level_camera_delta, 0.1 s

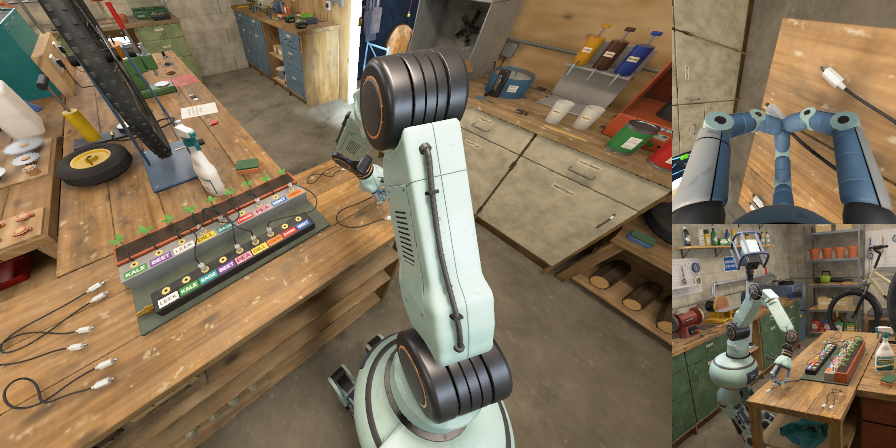R 174 561 591, 56 81 20, -76 59 -28, 3, tips 0 -10 129, 9 3 131, -9 3 132. Base. Camera 1510, 0 78 63, 100 0 0

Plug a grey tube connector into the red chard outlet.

R500500500500500500497t500503499i489496493m511496493 B500500500
